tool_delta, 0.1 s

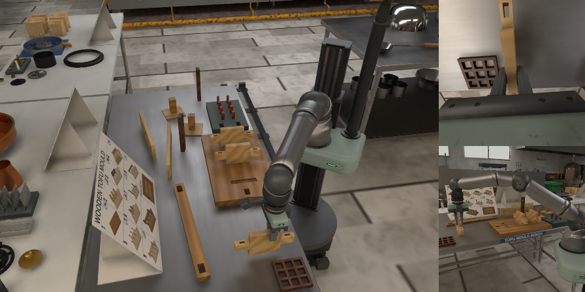R 153 873 699, 0 100 0, -20 0 98, 18. Base. Camera 969, 0 61 79, 100 1 0

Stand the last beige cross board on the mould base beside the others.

R498533478500500500482 B500500500
